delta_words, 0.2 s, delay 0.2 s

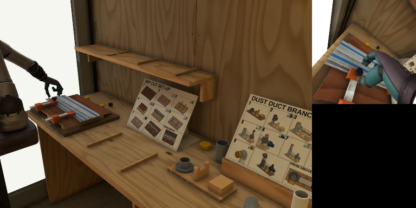R -665 689 1895, 0 100 0, 82 1 57, 44, tips 15 17 124, 24 76 125, 6 77 126, -10 40 66, -21 39 59. Base. Camera 811, 0 37 93, 100 1 0

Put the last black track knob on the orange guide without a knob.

R right 81 up 23 near 24 ccw 8 open 8t500496500i500504500m500504500r500500500l500500500
